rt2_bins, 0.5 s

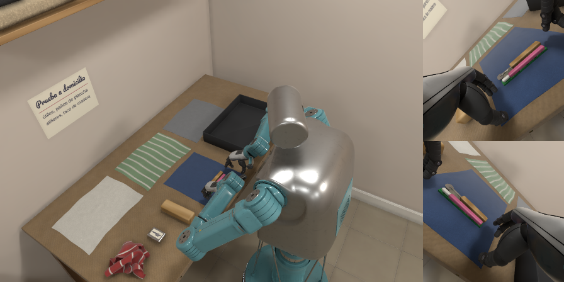R 369 -100 852, 1 0 -100, 100 -1 1, 62, tips 15 14 124, 21 104 125, 4 77 125. L 368 99 845, 1 0 -100, -100 0 -1, 47, tips 15 -15 124, 21 -76 125, 4 -77 125. Base. Camera -153 803 2006, 43 -59 -68, -83 -55 -6

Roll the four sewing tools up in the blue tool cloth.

0 118 132 118 128 128 130 124 128 133 128 128 121 128 128 123 128 120 126 122 128 128 128 168 128 123 128 128 132 128 128 133 128 128 128 128
